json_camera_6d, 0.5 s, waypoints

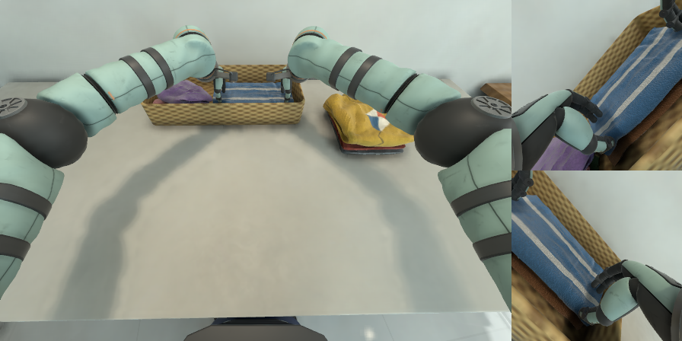R 94 -239 585, 0 50 87, -4 -87 50, 35, tips 12 15 104, 18 63 105, 3 63 105. L -110 -240 584, 0 50 87, -4 87 -50, 35, tips 13 -16 105, 18 -63 105, 3 -63 105. Base. Head 0 34. Camera 399, 0 -58 -81
{"right": {"position": [0.094, -0.239, 0.585], "rotation": [-0.999, 0.030, -0.021, -0.037, -0.868, 0.495], "gripper": 0.035, "thumb": [0.012, 0.015, 0.104], "index": [0.018, 0.063, 0.105], "middle": [0.003, 0.063, 0.105]}, "left": {"position": [-0.110, -0.240, 0.584], "rotation": [0.999, 0.034, -0.021, -0.040, 0.867, -0.496], "gripper": 0.035, "thumb": [0.013, -0.016, 0.105], "index": [0.018, -0.063, 0.105], "middle": [0.003, -0.063, 0.105]}, "base": [0.000, 0.000, 0.000], "head": [-0.001, 0.600]}

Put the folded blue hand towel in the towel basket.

{"right": {"position": [0.094, -0.254, 0.554], "rotation": [-0.999, 0.032, -0.019, -0.037, -0.886, 0.462], "gripper": 0.035, "thumb": [0.012, 0.015, 0.104], "index": [0.018, 0.063, 0.105], "middle": [0.003, 0.063, 0.105]}, "left": {"position": [-0.109, -0.255, 0.554], "rotation": [0.999, 0.036, -0.019, -0.041, 0.890, -0.454], "gripper": 0.035, "thumb": [0.013, -0.016, 0.105], "index": [0.018, -0.064, 0.105], "middle": [0.003, -0.064, 0.105]}, "base": [0.000, 0.000, 0.000], "head": [-0.001, 0.601]}
